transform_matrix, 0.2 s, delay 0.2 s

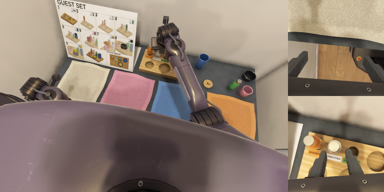R 624 54 902, 42 12 -90, 27 -96 0, 36. L 210 440 842, 0 0 -100, 0 -100 0, 110. Base. Head 14 68. Camera 109 16 1477, 36 9 -93, 24 -97 0
right matrix: 0.867 0.274 0.415 0.624 0.246 -0.962 0.120 0.054 0.432 -0.001 -0.902 0.902; gripper: 0.036
left matrix: 1.000 0.001 0.003 0.210 0.001 -1.000 0.003 0.440 0.003 -0.003 -1.000 0.842; gripper: 0.110
base: 0.000 0.000 0.000
head: 0.246 1.184

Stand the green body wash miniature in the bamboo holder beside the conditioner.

right matrix: 0.873 0.250 0.418 0.592 0.225 -0.968 0.108 -0.004 0.432 0.000 -0.902 0.932
left matrix: 1.000 0.000 0.003 0.210 0.000 -1.000 0.003 0.440 0.003 -0.003 -1.000 0.842
